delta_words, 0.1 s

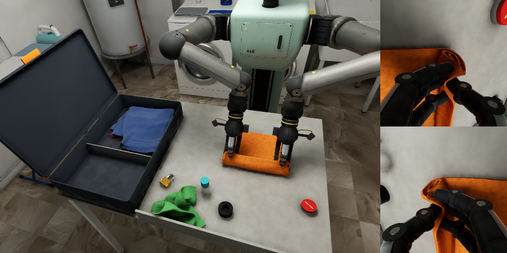R 90 801 638, -16 88 -45, 28 48 83, 3, tips 0 -11 145, 23 -3 143, 0 9 147, -23 0 144. L 285 797 577, -15 88 -45, -29 -47 -83, 2, tips 0 12 145, 23 3 144, 0 -8 147, -23 3 145. Base. Camera 853, -7 70 71, 99 10 0

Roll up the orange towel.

R right 3 down 5 away 11 tipnear 5 tipleft 2 close 3t500524486i500493496m500484494r500491495 L right 5 down 6 away 11 tipnear 6 tipleft 2 close 2t500473485i500507496m500517492r500511494 B500500500
